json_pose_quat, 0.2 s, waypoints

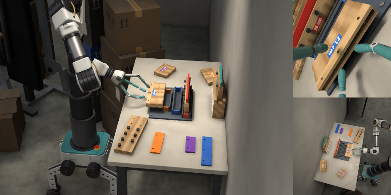R 416 -139 73, 88 0 -47, -47 0 -88, 54, tips 0 -36 199, 28 16 198, -28 16 198. Base. Camera 669 -2069 1381, -10 82 -57, 99 13 0
{"arm": {"position": [0.416, -0.139, 0.073], "rotation": [0.361, -0.608, 0.607, -0.364], "gripper": 0.054, "thumb": [0.000, -0.036, 0.199], "index": [0.028, 0.016, 0.198], "middle": [-0.028, 0.016, 0.198]}, "base": [0.000, 0.000, 0.000]}

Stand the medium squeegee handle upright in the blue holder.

{"arm": {"position": [0.418, -0.136, 0.055], "rotation": [0.465, -0.540, 0.533, -0.456], "gripper": 0.060, "thumb": [0.000, -0.037, 0.200], "index": [0.032, 0.018, 0.200], "middle": [-0.032, 0.019, 0.199]}}
